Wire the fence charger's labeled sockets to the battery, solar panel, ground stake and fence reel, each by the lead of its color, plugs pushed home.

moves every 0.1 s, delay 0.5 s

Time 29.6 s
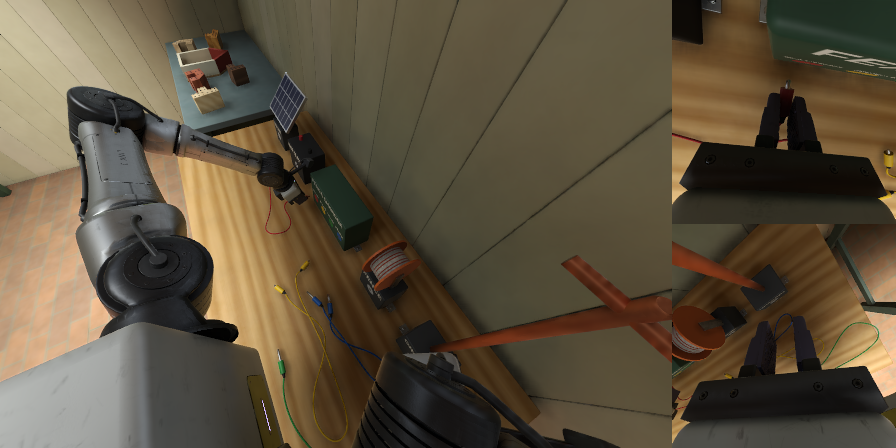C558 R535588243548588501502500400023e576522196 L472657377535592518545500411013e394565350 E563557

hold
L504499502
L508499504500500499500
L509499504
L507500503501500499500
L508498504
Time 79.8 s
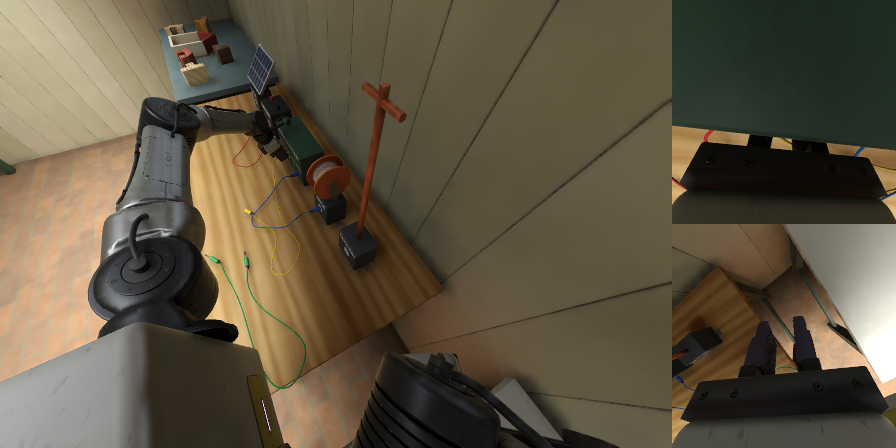C558 R535588243548588501502500400023e576522196 L446658436535592518546500411023e411575360 E563557

L490482488500491500500
L490488483500485500500
L492493481500482500500e472495482
L493496481500480500500
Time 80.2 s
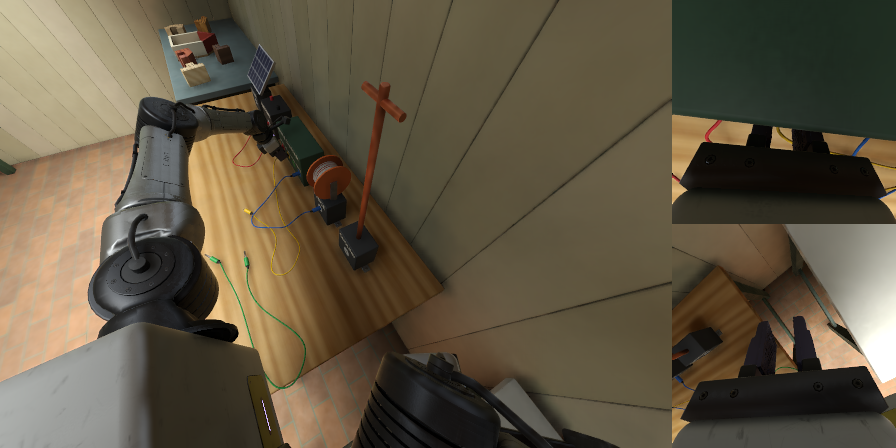C558 R535588243548588501502500400023e576522196 L445654435535592518547500411023e408574359 E563557

L493497481500480499500
L492498481500480500500
L491498481500480500500
L492498481500480500500
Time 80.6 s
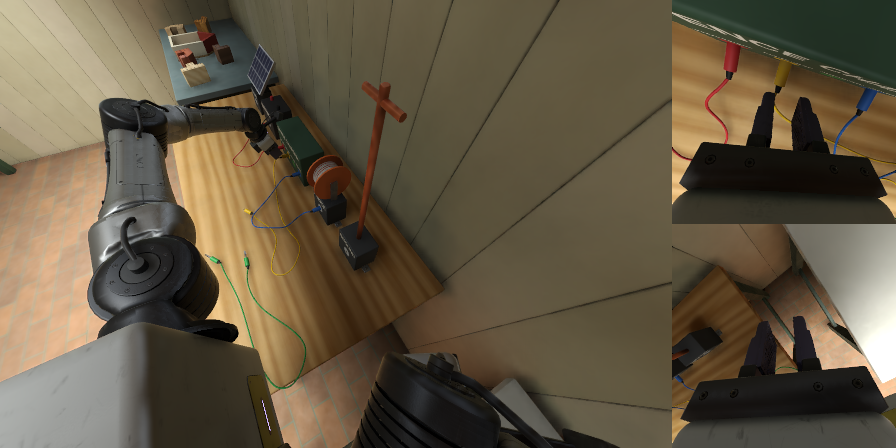C558 R535588243548588501502500400023e576522196 L441650429530592524562500421023e396571352 E563557

L492499481500480500500
L492499480499479499500e489493490
L492500480499479499500e489497490
L491500480500480500500
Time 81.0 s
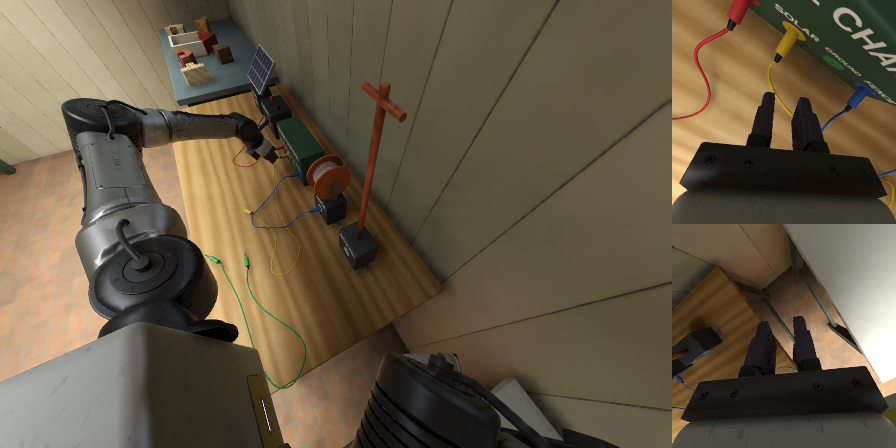C558 R535588243548588501502500400023e576522196 L438648421522592532582501443023e388567346 E563557

L492501480500480500500
L492501480500480500500
L492502480500480500500
L491503480500480500500
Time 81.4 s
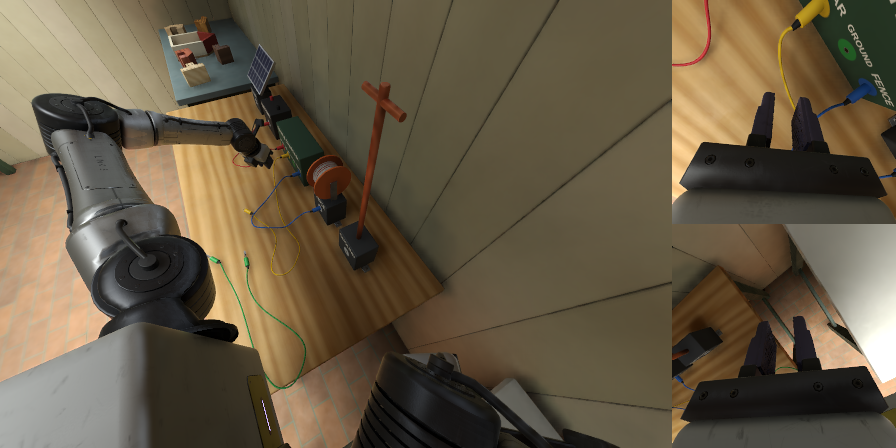C558 R535588243548588501502500400023e576522196 L434648412511592538596500473023e383564342 E563557

L492503480499480500500
L491504479499480500500e494503494
L491505479500480500500
L492505479500480500500
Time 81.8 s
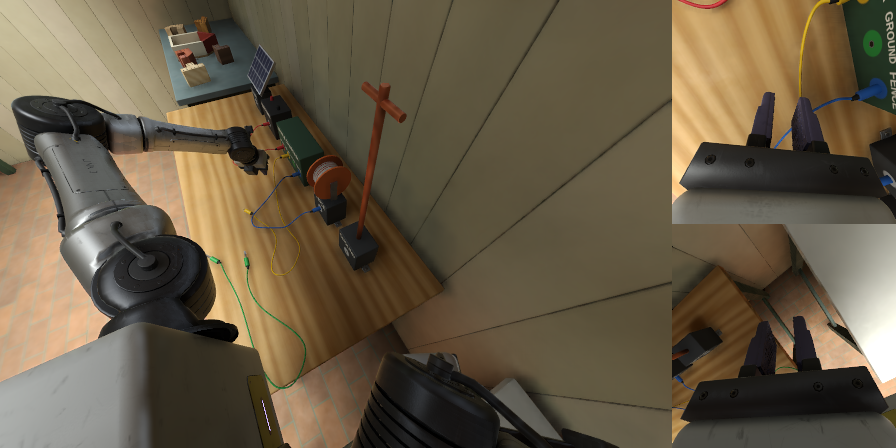C558 R535588243548588501502500400023e576522197 L431648404501592540600500498023e380562339 E563557

L493505480500480500500
L492506480500480500500
L491506479500480500500
L492506478500480500500
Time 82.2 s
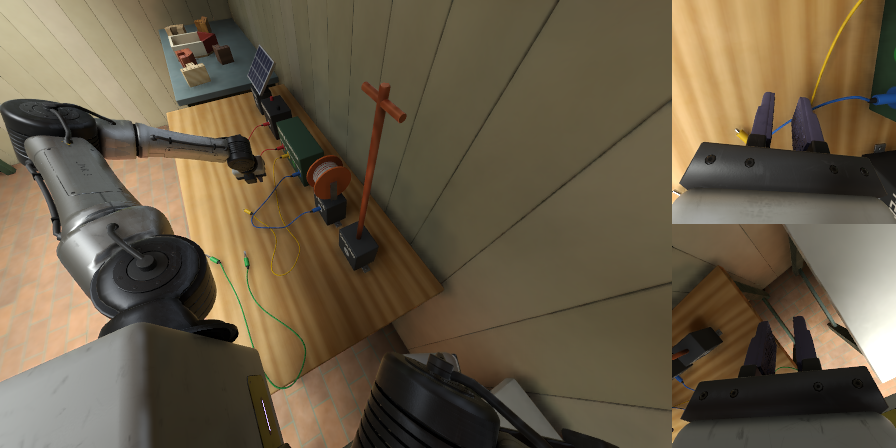C558 R535588243548588501502500400023e576522197 L427650396489592538596500527023e378563336 E563557

L492506479500480500500e497505497
L493506480500480500500e497507497
L493506480500481500500
L494505483499485500500
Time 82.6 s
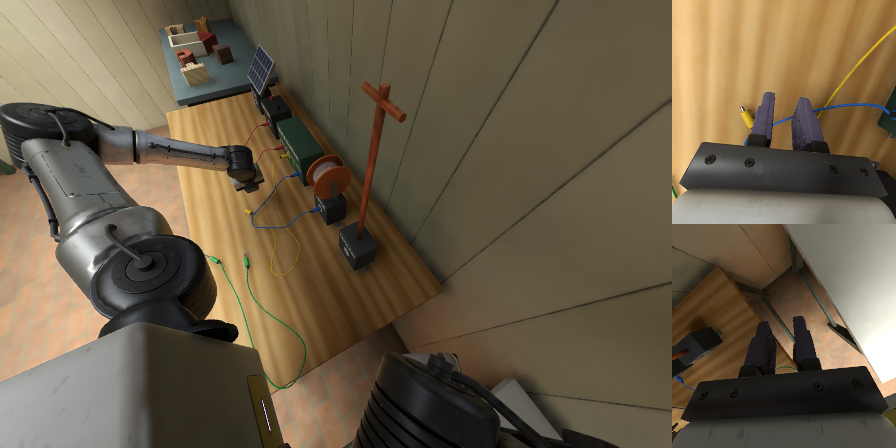C558 R535588243548588501502500400023e576522196 L424652387479592533584500554023e377563335 E563557

L495504488499489500500
L498502493500493500500
hold
hold
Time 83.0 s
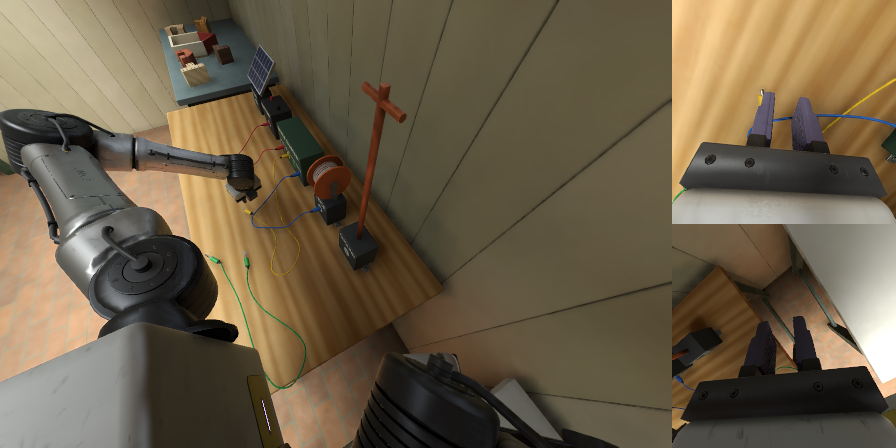C558 R535588243548588501502500400023e576522196 L420655378470592526565500576023e376565334 E563557

hold
hold
L498508500500498500500
L497517499500495499500
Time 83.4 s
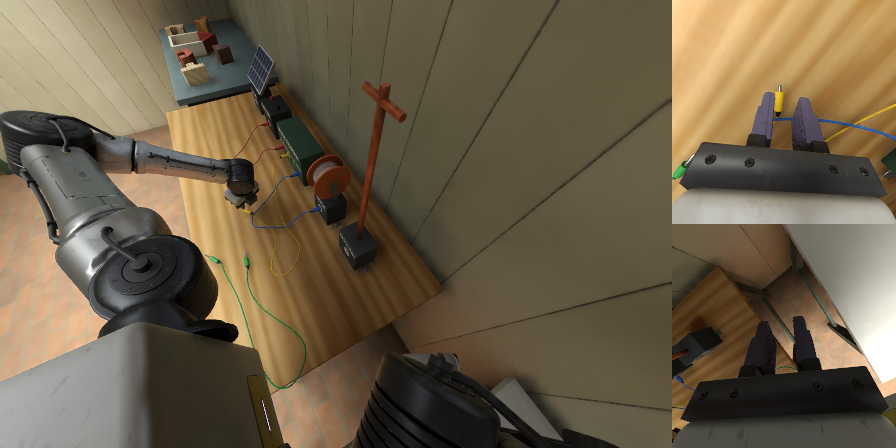C558 R535588243548588501502500400023e576522196 L419656375467592522557500582023e375566334 E563557

L497522499500494499500
L498523499500495500500
L503518498500497500500
L507511496
L507507496
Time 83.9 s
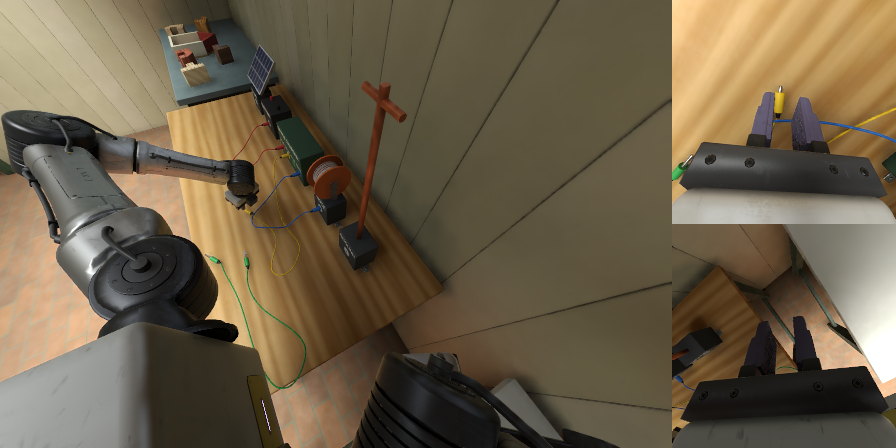C558 R535588243548588501502500400023e576522196 L419659375467592521554500584023e377566335 E563557

L506506496
L504504498
hold
hold
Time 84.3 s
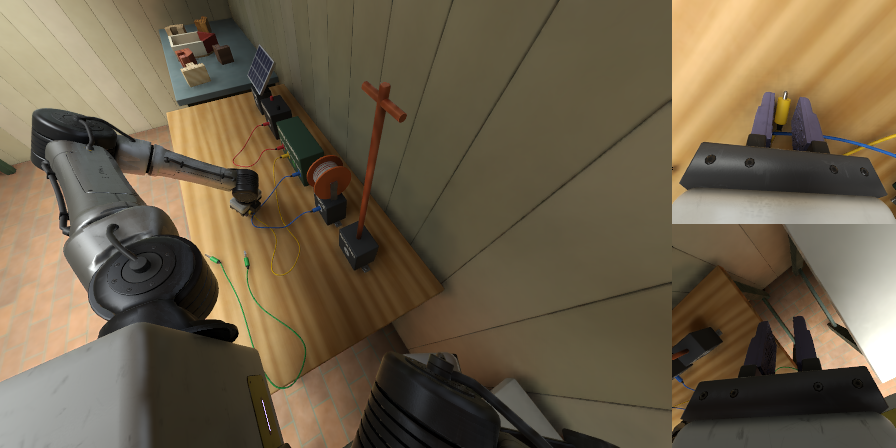C558 R535588243548588501502500400023e576522196 L420667373466592520550500587023e381568340 E563557

hold
L502500499
L502499499
L501500499
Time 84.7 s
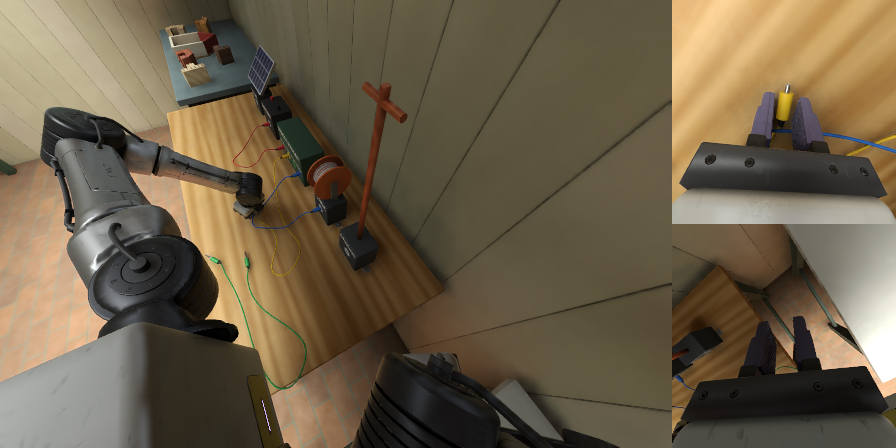C557 R535588243548588501502500400023e576522196 L421668373466592520550500587023e382569341 E563557

L499502500
hold
hold
hold
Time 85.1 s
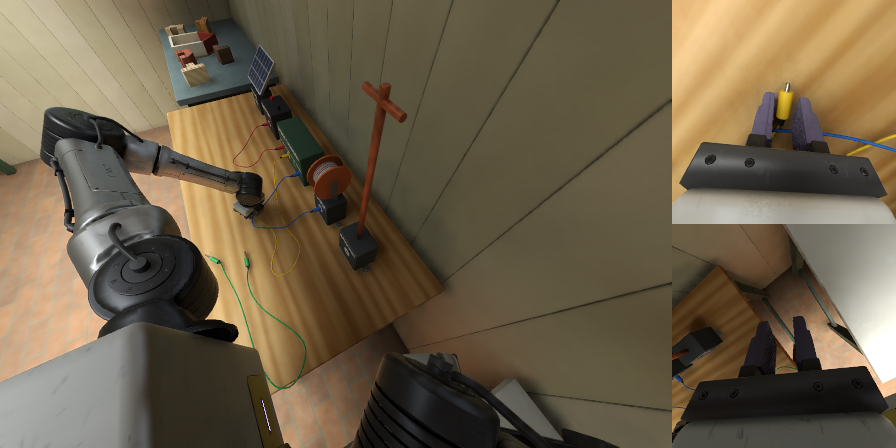C558 R535588243548588501502500400023e576522197 L421668373466592520550500587023e382569341 E563557

L500502500500500500477
hold
hold
hold
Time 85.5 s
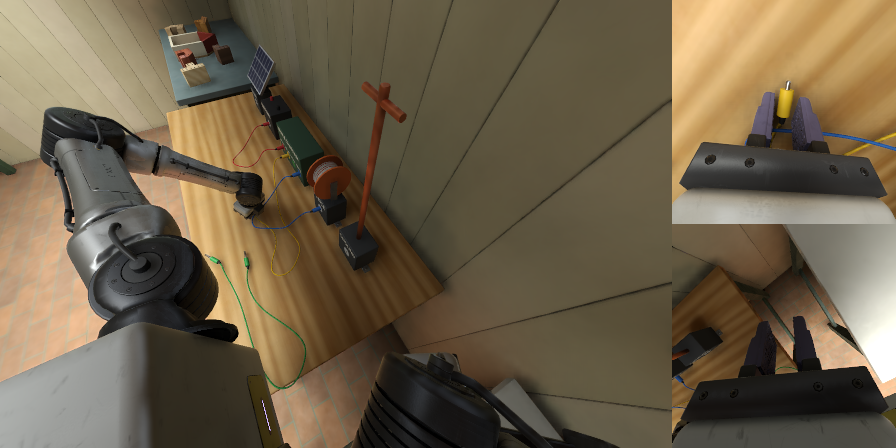C558 R535588243548588501502500400023e576522196 L421668373467592519550500587023e382569341 E563557

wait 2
L496501502e498502498
L489499508e494501494
L480496515500501501500e491498491
L474493522499503501500e489495489
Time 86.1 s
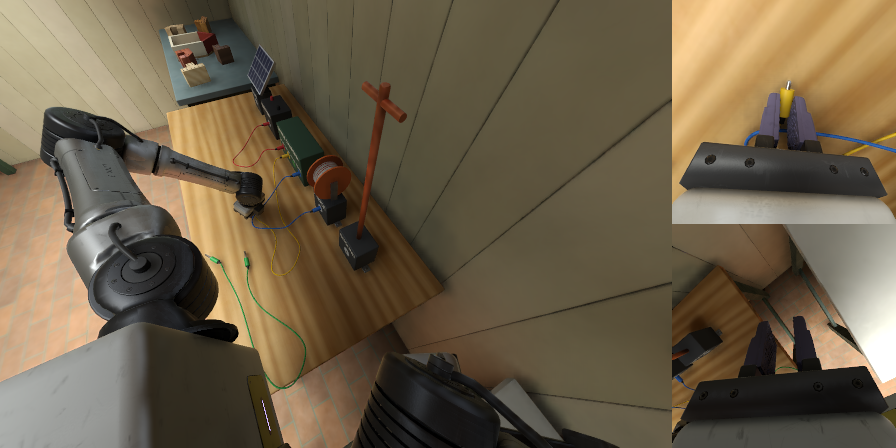C558 R535588243548588501502500400023e576522196 L421668373467592519550500587013e382569341 E563557

L476491524498506501500
L486492523496512503500
L497493520495517504500
L502494519495518505500
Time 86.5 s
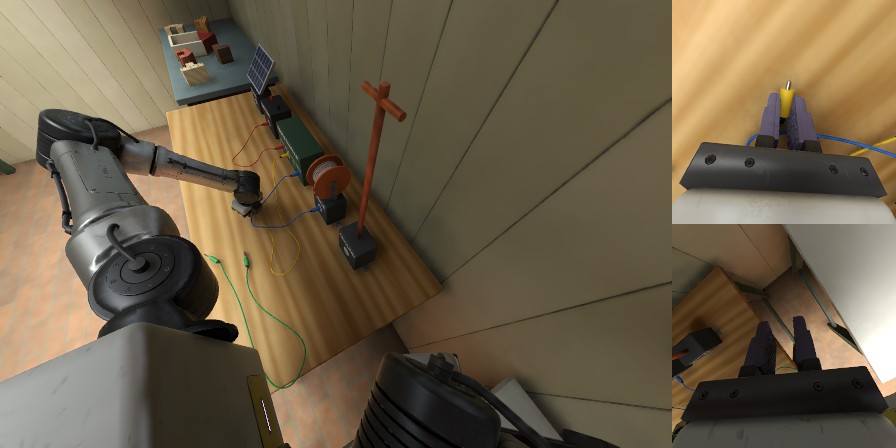C558 R535588243548588501502500400023e576522196 L417667376466592519550500587013e380569339 E563557

L502494518495518505500
L501494518495518505500
L501494518496518506500
L502495518496519506500
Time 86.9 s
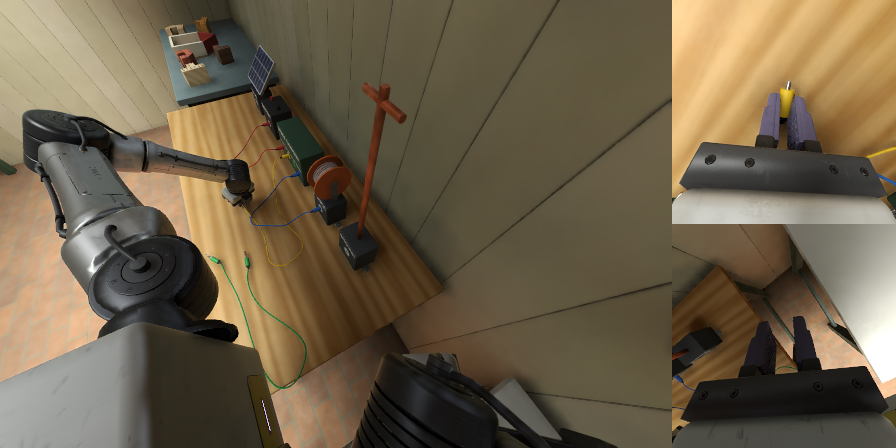C558 R535589243548588501502500400023e576522197 L411665385466592520563507577013e379567338 E563557

L502495518496519506500
L502494519497518507500e504502504
L502494519498518507500e506501505
L502495519498518507500e507500506
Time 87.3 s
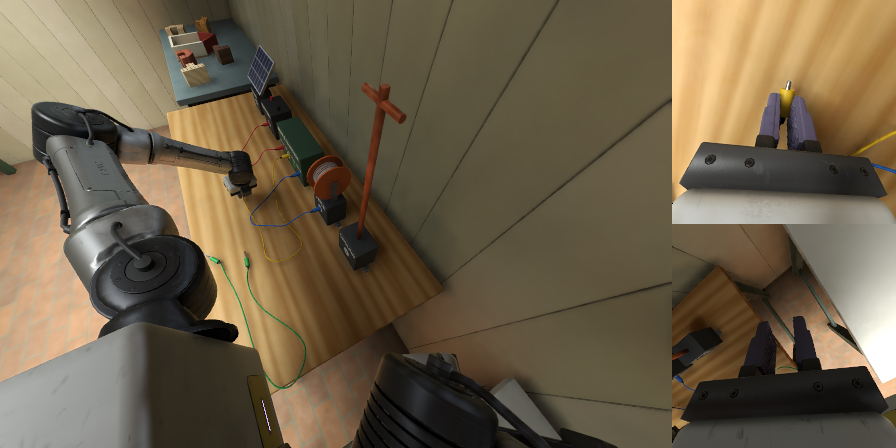C558 R535589243548588501502500400023e576522197 L411662393465591523580517557013e382566341 E563557

L502495519498518508500e507501506
L503494519498518508500
L503495519499518508500
L502495519500518508500
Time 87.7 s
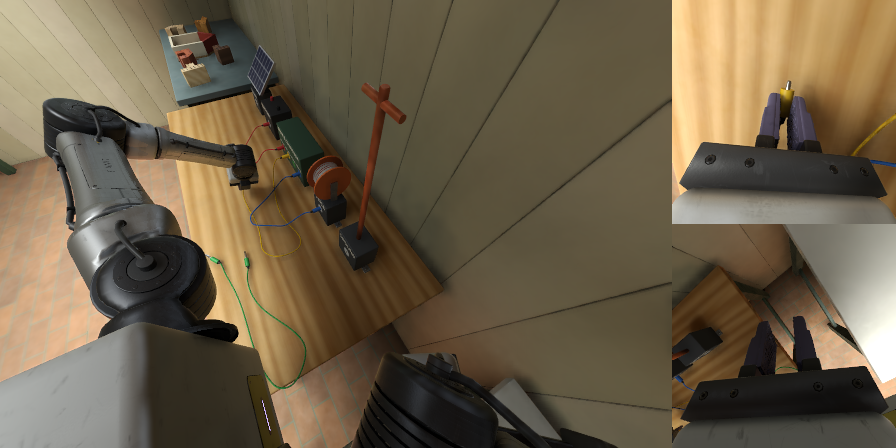C558 R535588243548588501502500400023e576522197 L412659402463588529591529529013e385566344 E563557

L503495519500518509500
L504495520501517509500
L505495520502517509500
L504495520502517509500
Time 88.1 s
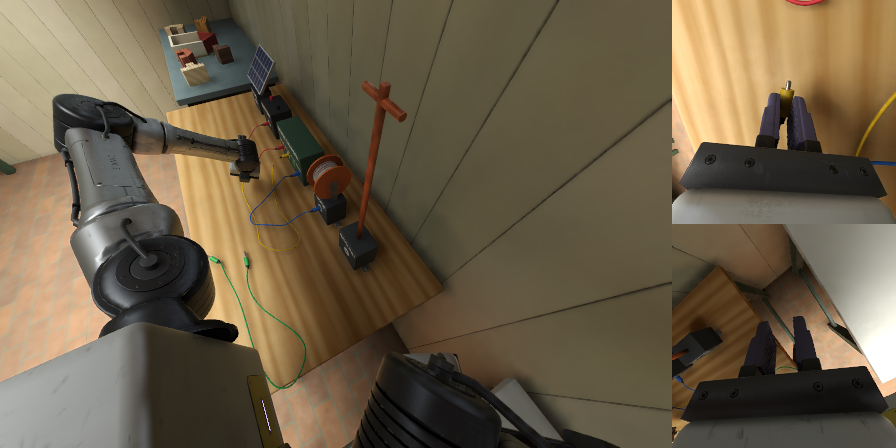C558 R535588243548588501502500400023e576522196 L413657410461584537591540504013e388566346 E563557

L505496520502517509500
L505496520503518509500
L505495519504518509500
L506495519504517508500
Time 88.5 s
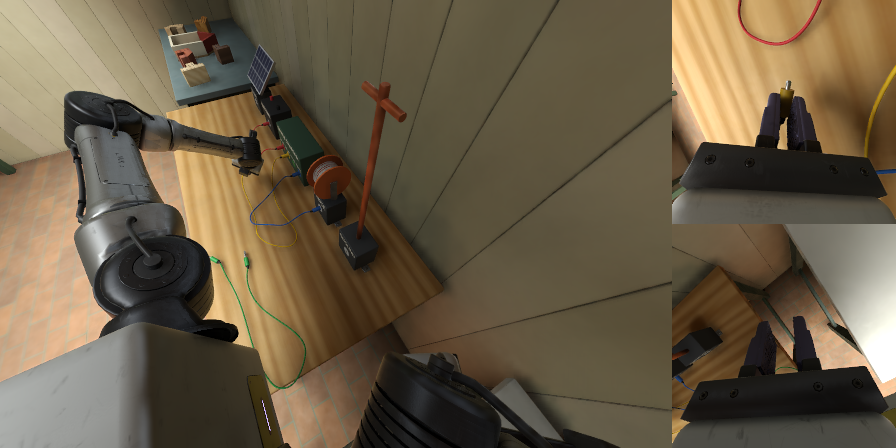C558 R535588243548588501502500400023e576522196 L415655417461579547585551485013e391566349 E563557

L506496520505517508500
L506496521506517508500
L506496520506517508500
L507496520506517508500
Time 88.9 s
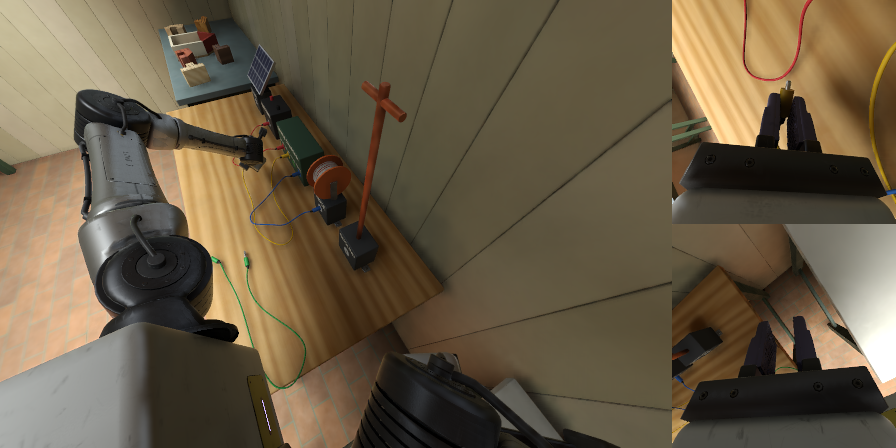C558 R535588243548588501502500400023e576522196 L417653425465572560571562467013e393566350 E563557

L507496519507517507500
L507495519508517506500
L507495519508517506500
L508495519507516505500
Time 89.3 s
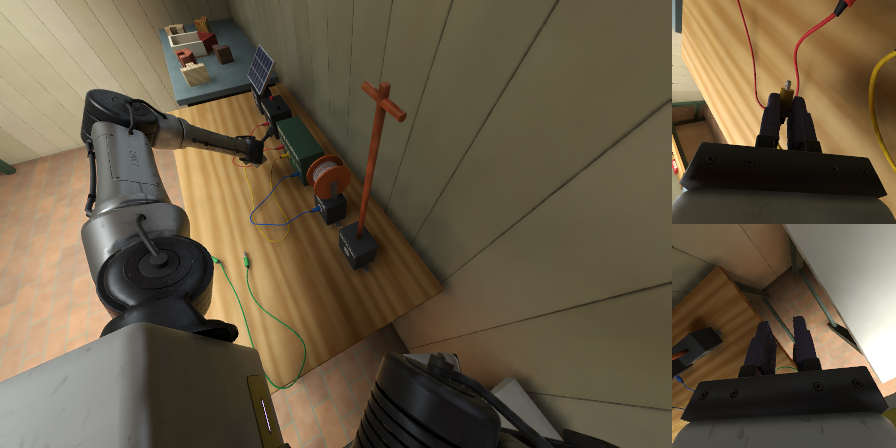C558 R535588243548588501502500400023e576522196 L420651435475562574551574455013e396567352 E563557

L506496516506514504500
L504497511505510503500
L503499506504506502500
L502500503502503501500
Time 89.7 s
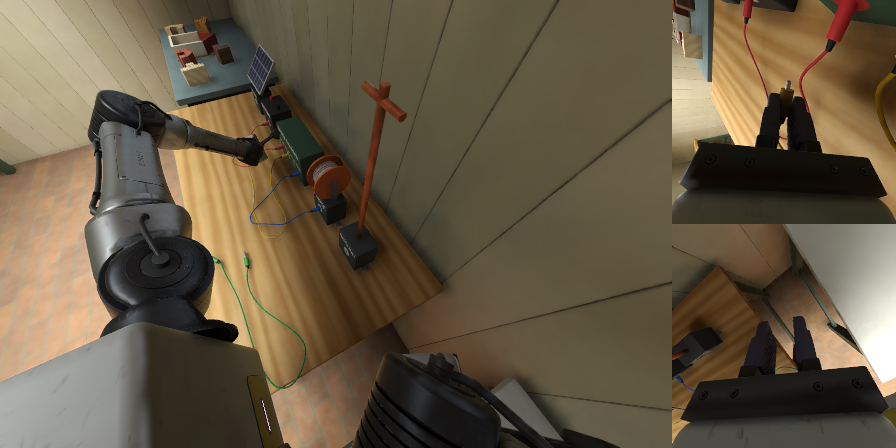C558 R535588243548588501502500400023e576522196 L422649442487553584534582454013e398568353 E563557

hold
hold
hold
hold
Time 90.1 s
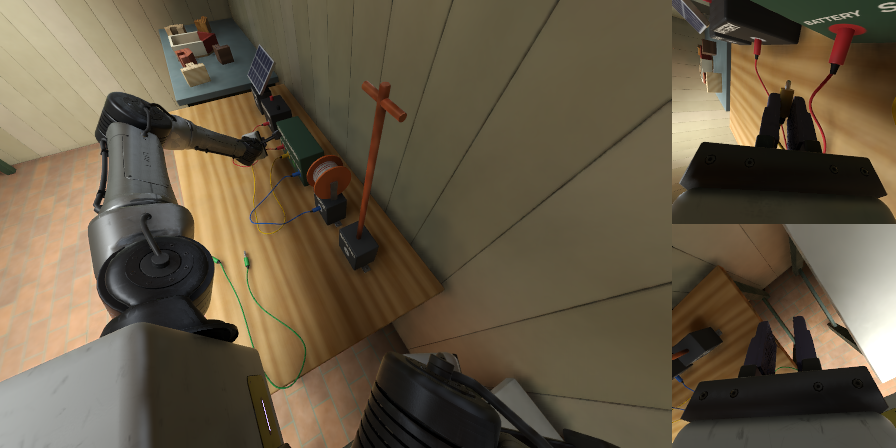C558 R535588243548588501502500400023e576522196 L425648448499546589522587456013e399570354 E563557

hold
L500499501
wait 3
B500502500
B500509500
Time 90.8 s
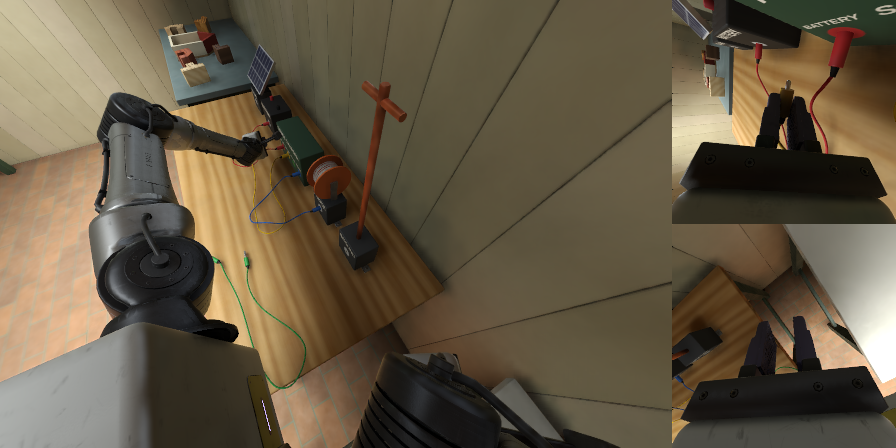C558 R535588243548588501502500400023e576522196 L425648448499546589522587456013e400570354 E563557

B500519500
B500531500
B499542500
B499551500
B500558500
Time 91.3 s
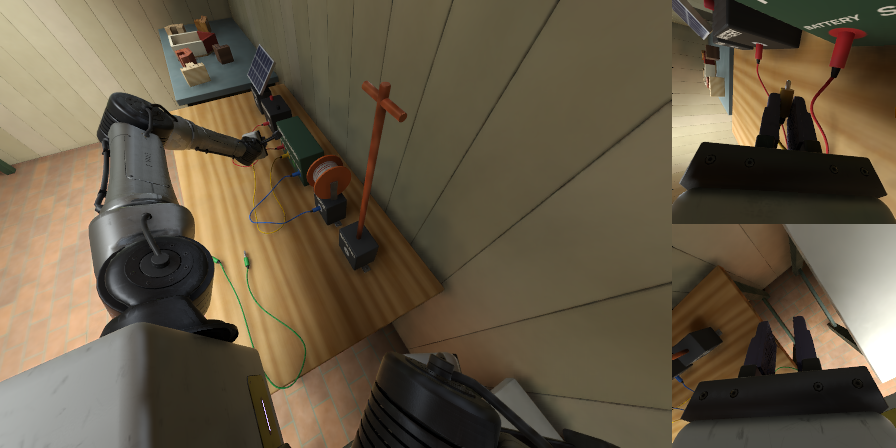C558 R535588243548588501502500400023e575522197 L425649448499546589522587456013e399570355 E563557

B500563500
B499567500
B499568500
B499567500
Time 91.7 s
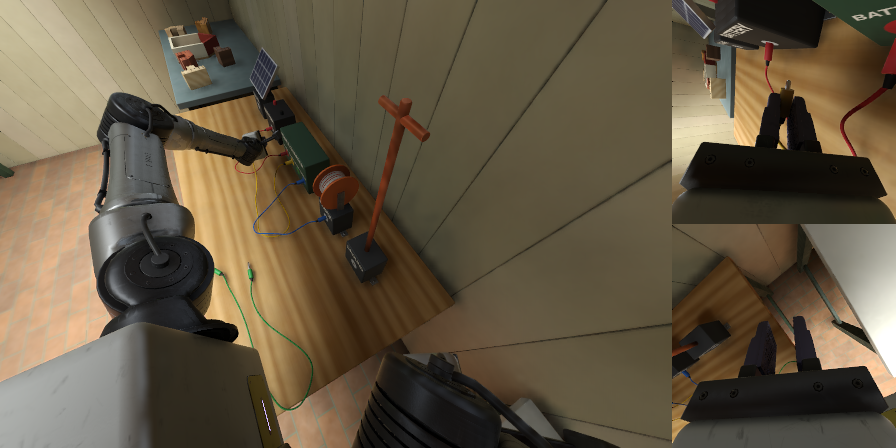C558 R535588243548588501502500400023e576522197 L425648448499546589522587456013e400570354 E563557

B499565500
B500560500
B500554500
B499545500
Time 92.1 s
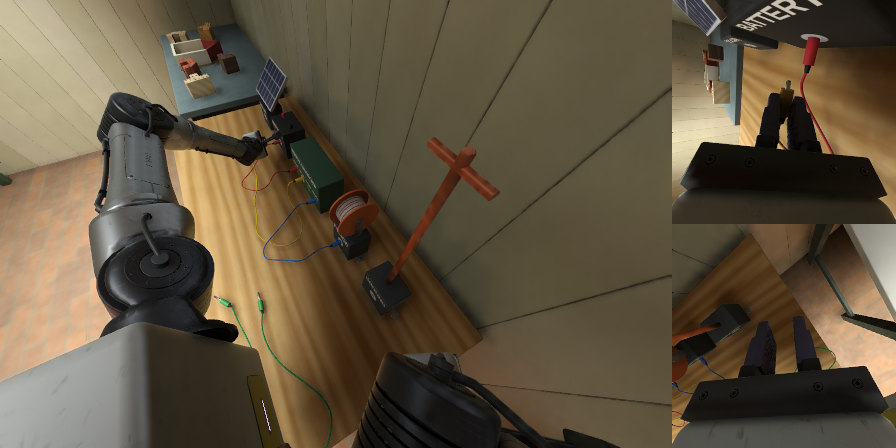C558 R535588243548588501502500400023e576522196 L425648448499546589522587456013e400570354 E563557

B499535500
B500518500
hold
hold
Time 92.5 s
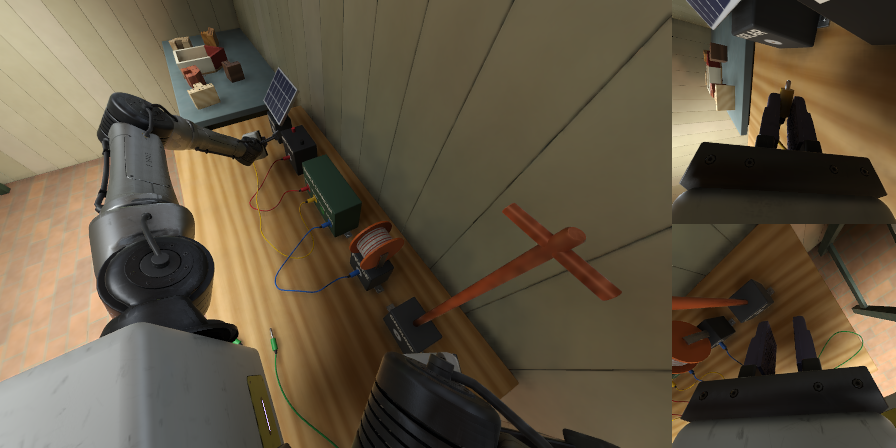C557 R535588243548588501502500400023e576522196 L425648448499546589522587456013e400570354 E563557

hold
hold
hold
hold
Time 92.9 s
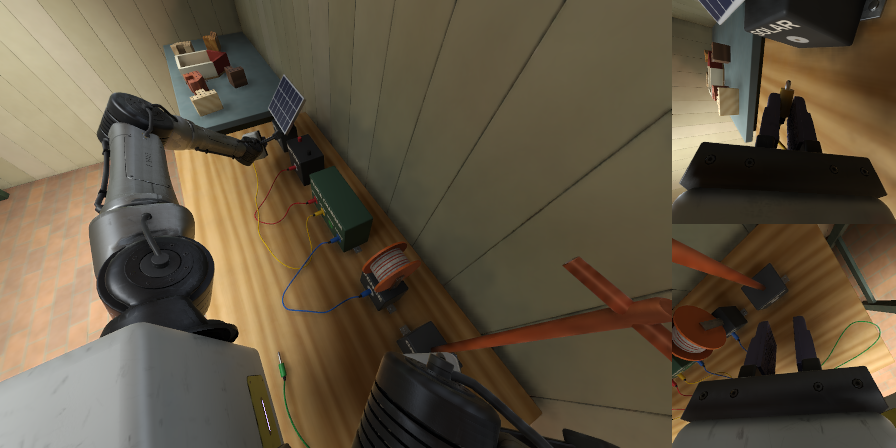C558 R535588243548588501502500400023e575522197 L425648448499546589522587456013e399570354 E563557

hold
hold
L500503506
L500507513
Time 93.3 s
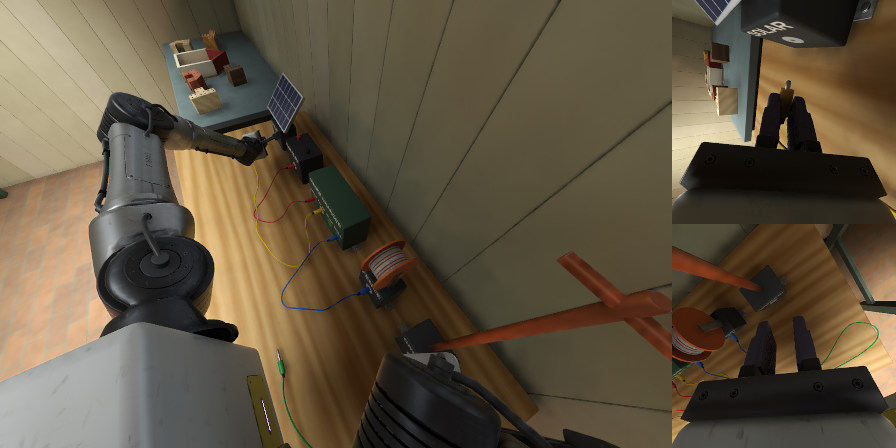C558 R535588243548588501502500400023e576522196 L425648448499546589522587456013e400570354 E563557

L500512521
L500515526500501499500
L501516528
L503515527
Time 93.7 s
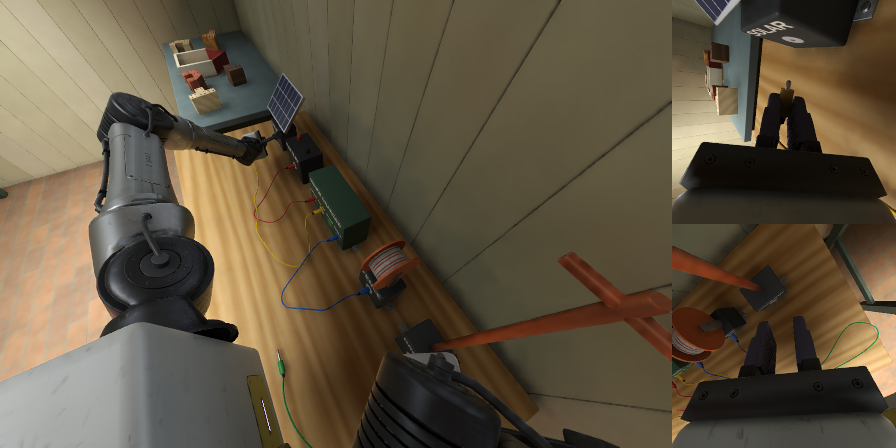C558 R535588243548588501502500400023e576522196 L425649450499546589522587456013e400570355 E563557

L505511521
L506507513
L503503506
hold
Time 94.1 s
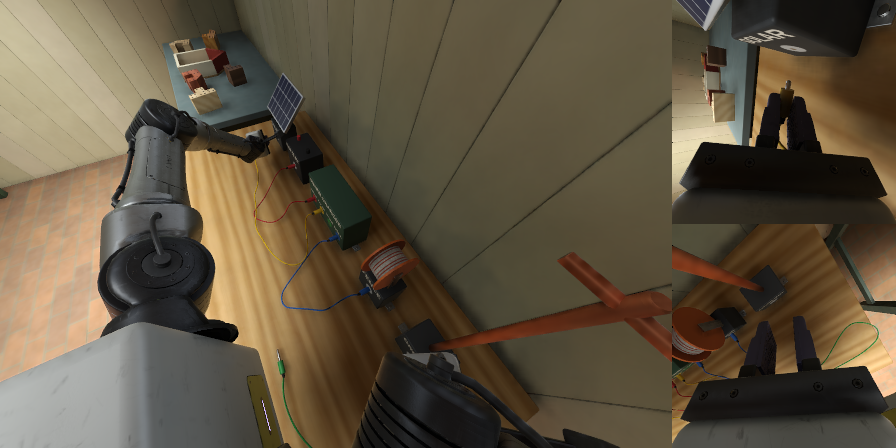C558 R535588243548588501502500400023e576522196 L425654459501546589523587455013e411578360 E563557

hold
hold
hold
hold
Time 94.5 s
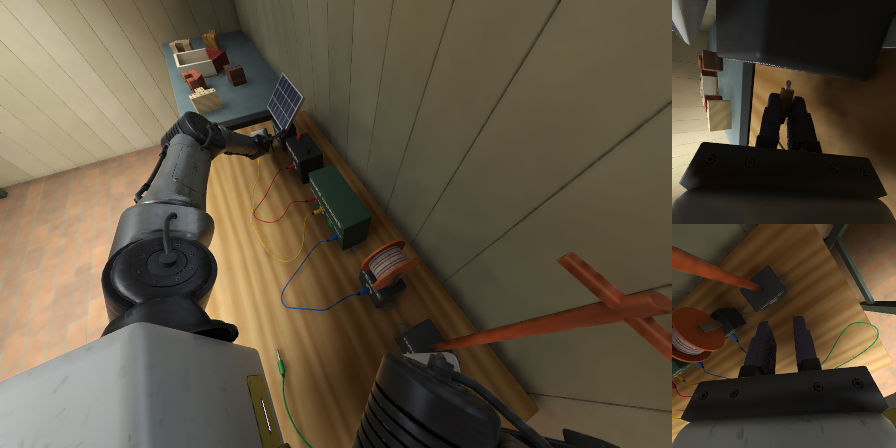C558 R535588243548588501502500400023e576522196 L427658465500546589523587455013e420584362 E563557

L501500499
hold
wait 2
L503500503501499500500
L507500505
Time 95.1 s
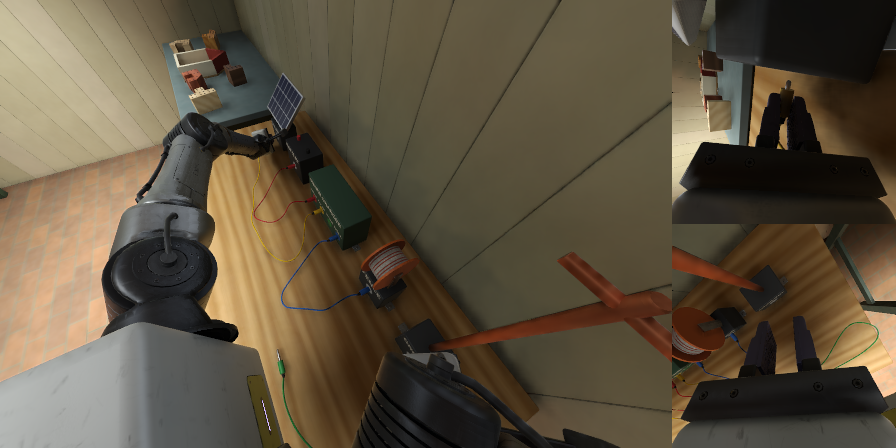C558 R535588243548588501502500400023e576522196 L427658465500546589523587455013e420584362 E563557

L510500505
L508499504
hold
L504500502
hold
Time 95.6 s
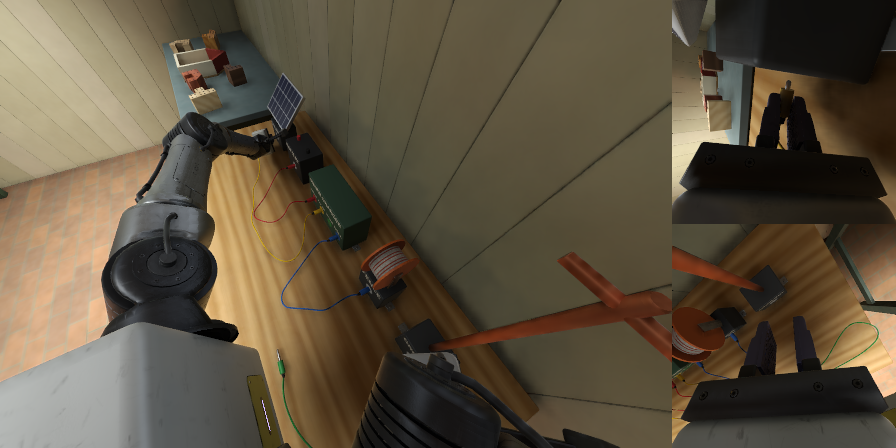C558 R535588243548588501502500400023e576522196 L428658466500545589523587456013e421585362 E563557

hold
L503500501
hold
L506499501500501499500
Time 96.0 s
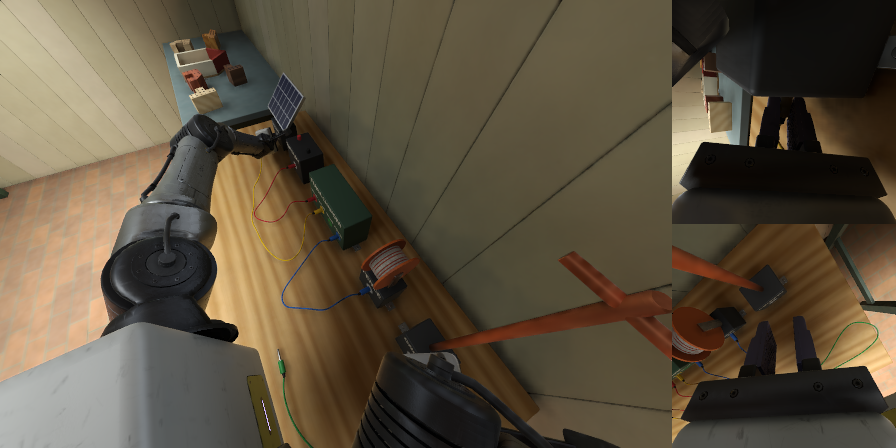C558 R535588243548588501502500400023e576522196 L430658467499545589523587456013e423586363 E563557

L510499502500502498500
L514498504501503498500
L516498504501503498500
L516498503501503498500
L518497504
